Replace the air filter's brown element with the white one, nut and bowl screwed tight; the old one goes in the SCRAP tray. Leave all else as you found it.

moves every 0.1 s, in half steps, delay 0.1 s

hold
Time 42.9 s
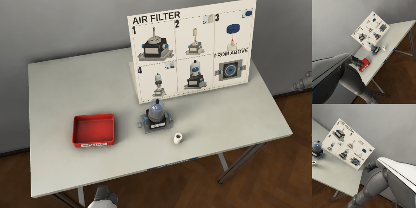C559 R593621323500600500495500600096t515488623i524605624m506606625e661598282 L489634264500600500505500400096t515512623i523394624m506394625e469637194

hold
Li501500500
Li502500500m501500500
Li502500500m502500500
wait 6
Ri501500500
Ri502500500m501500500
Rm502500500
Rm502500500
hold
Ri501500500
hold
hold
B502503500
B508510500
B515519500
B523529500
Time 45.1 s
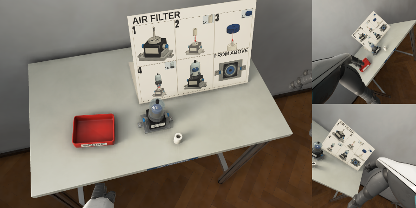C559 R589621325500600500495500600096t515488623i524605624m506606625e657598284 L486634266500600500505500400096t515512623i523394624m506394625e465637197

B529537500
B534543500
B537547501
B539549501
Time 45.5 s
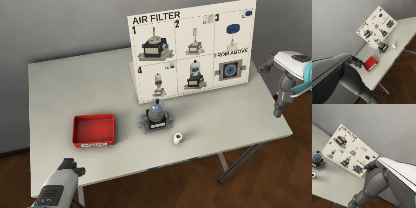C559 R570621339500600500495500600096t515488623i524605624m506606625e638598298 L466634280500600500505500400096t515512623i523394624m506394625e446637210

B540550500
B538548500
B535544500
B531539500
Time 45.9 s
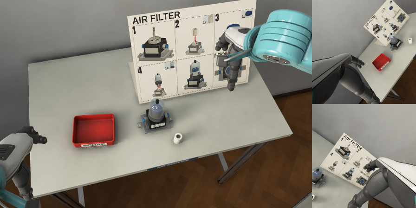C559 R547621355500600500495500600096t515488623i524605624m506606625e616598314 L444634295500600500506500400096t515512623i523394624m506394625e424637225

B525532500
B519524501
B512514501
B504505500
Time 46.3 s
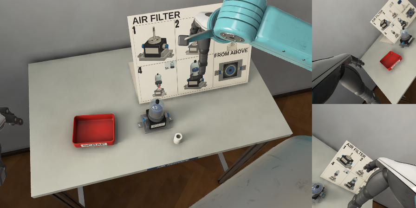C559 R535621363500600500494500600096t515488623i524605624m506606625e604598322 L432634304500600500506500400096t515512623i523394624m506394625e413637234

hold
hold
hold
hold
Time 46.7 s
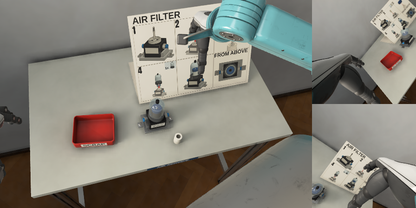C559 R536621363500600500495500600096t515488623i524605624m506606625e604598322 L433634303500600500506500400096t515512623i523394624m506394625e413637233

hold
hold
hold
L505500503500502500500i500502501
L524504515500516500500t500495501i500509501m500506500
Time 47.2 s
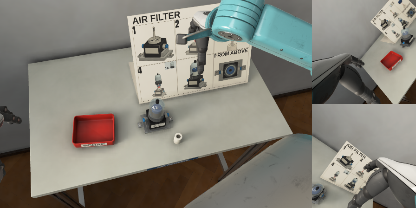C559 R536621363500600500495500600096t515488623i524605624m506606625e604598322 L433634304500600500505500400096t515512623i523395624m506394625e413637234

L546508528500530500500t500489501i500514501m500512500
L568510541500536500500t500488501i501512500m500512500
L582512549500538500500t500487500i501510500m500512500
L588514552500538500500t500490500i500504500m500510500
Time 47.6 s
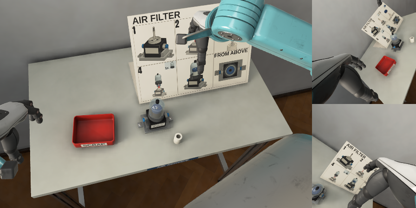C559 R536621363500600500495500600096t515488623i524605624m506606625e604598322 L446636311500600500481500402074t515499624i524411626m506407625e411634242

L588514552500538498500t500495500i500504500m500505500
L586514552500538498500i500500499m501500500
L586514552502538498500t500492500i500504500m500503500
L588514552502538500500t500498500i500501500m500502500
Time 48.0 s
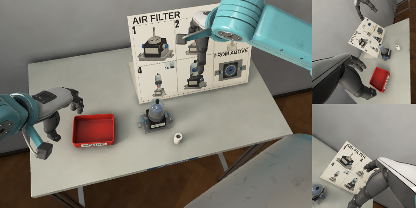C559 R536621363500600500495500600096t515488623i524605624m506606625e604598322 L464639323500600500455500411064t515492624i524414625m506413625e412628256

L588512552502538500500t500494500i500504500m500504500e516464570
L587512554502538498500t500502500i500499500m500501500e525460575
L586512552502538498500i500499500
L586514552500538500500m500499500e533468578
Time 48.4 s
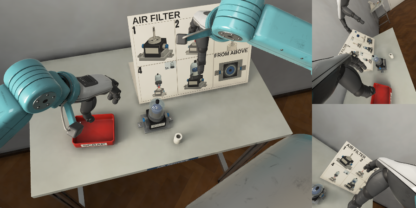C559 R536622363500600500495500600096t515488623i524605624m506606625e604598322 L483642334500600500432500427059t515490625i524415625m506415625e416621273

L587514554500536500500e542464579
L586518552502536498500t500501500e547468576
L586524550502538498500e553474575
L579538547502538500500e555484571
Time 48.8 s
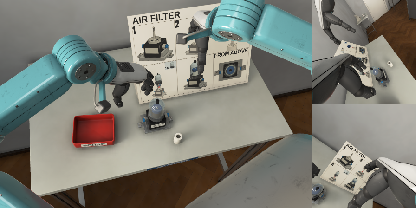C559 R536621363500600500495500600096t515488623i524605624m506606625e604598322 L501645345500600500415500448061t515491624i524415625m506415625e426614289

L571554544502538500500e551494563
L553572533502536498500e544506550
L533584520500536498500e532514540
L516584510500538500500e523522531
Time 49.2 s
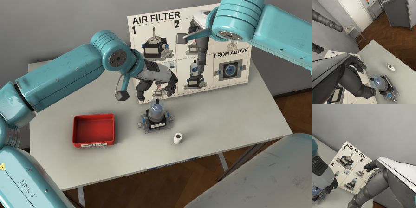C559 R536621363500600500495500600096t515488623i524605624m506606625e604598322 L512660352500600500404500473061t515491625i524415625m506415625e435614301

L505570503502538500500e515520522
L500550500502538498500e513520518
L500534500500534498500e515518518
L500518500500522500500
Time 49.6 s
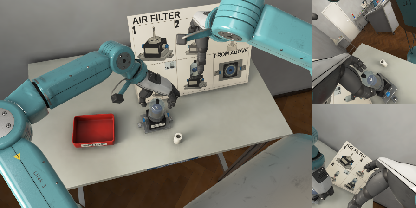C559 R536621363500600500495500600096t515488623i524605624m506606625e604598322 L513671352501600500400501499061t515491625i524415625m506415625e439618306

hold
hold
L500500500500500500500
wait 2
L498500498t500495500i500505500m500505500
L494500499
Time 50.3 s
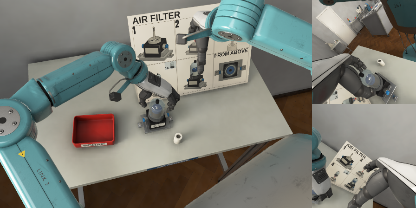C559 R536621363500600500495500600096t515488623i524605624m506606625e604598322 L513672352500600500400500503061t515491625i524415625m506415625e439619306

Li500505500m500505500
Lt500496500i500505500m500505500
Lt500496500i500505500m500505500
Lt500496500i500505500m500502500
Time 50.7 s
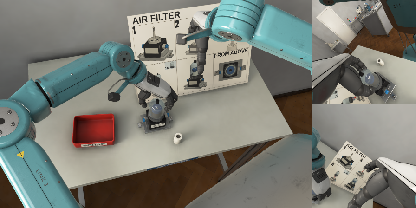C559 R536621363500600500495500600096t515488623i524605624m506606625e604598322 L512672352500600500400500503049t515486625i524421625m506421625e439619306

Lt500496500i500499500m500499500
Lt500496500i500499500
Lt500496500
L500500498500496500500t500496500
L500500498500476500500t500496500
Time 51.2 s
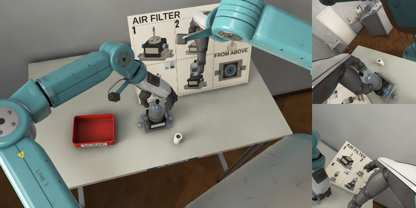C559 R536621363500600500495500600096t515488623i524605624m506606625e604598322 L512672352500600500400500503044t515480625i524421625m506420626e439619306

L500500500500454500500t500495499i500503500m500503499
L500500500500432502500t502480495i499511498m500511497
L500500500500418502500t504468489i498518496m500517495
L500498500500418500500t506464486i497520495m499518494
